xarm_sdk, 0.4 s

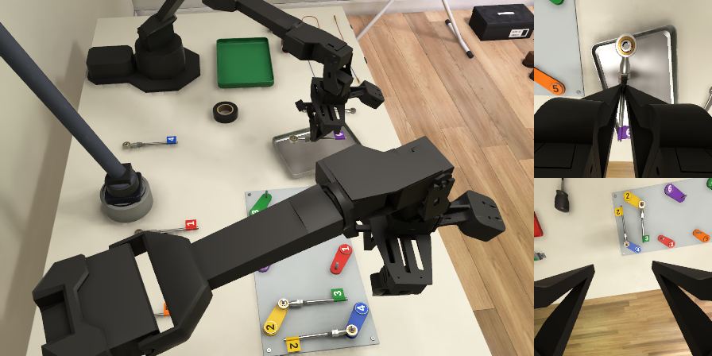R 392 -349 255, -4 3 -100, 9 100 3, 66. L 408 79 79, -13 0 -99, 2 100 -1, 5. Camera 204 -652 801, 9 65 -75, 99 -12 1
right.set_servo_cartesian([392.1, -349.4, 254.5, 178.2, -2.4, 174.8])
right.set_gripper_position(850)
left.set_servo_cartesian([408.2, 79.4, 79.2, -179.6, -7.2, 178.9])
left.set_gripper_position(60)

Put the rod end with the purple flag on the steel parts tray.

right.set_servo_cartesian([392.1, -349.5, 254.6, 178.2, -2.4, 174.8])
left.set_servo_cartesian([417.5, 110.1, 49.2, -179.7, -7.2, 179.3])
left.set_gripper_position(0)
